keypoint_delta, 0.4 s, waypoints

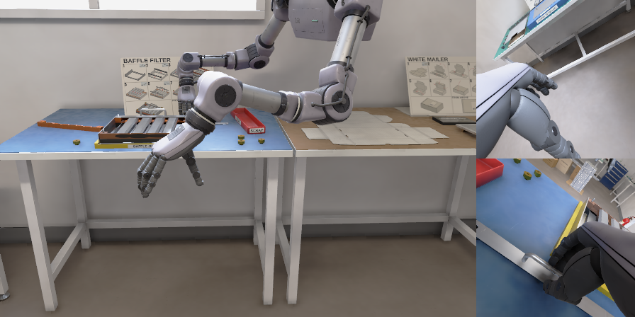R -192 415 1653, 6 100 1, 12 0 -99, 22, tips 15 28 124, 22 66 125, 5 66 125, -12 65 121, -32 66 110. L -139 340 768, 0 100 0, 95 0 30, 96, tips 15 12 123, 26 -105 124, 5 -106 125, -16 -106 122, -40 -102 103. Base. Camera 1225, 0 34 94, 100 -1 0

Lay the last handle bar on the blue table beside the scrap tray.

R499479499501501496500501505t500500501i500499501m500500500r500500501l500501500 L500500500 B500500500
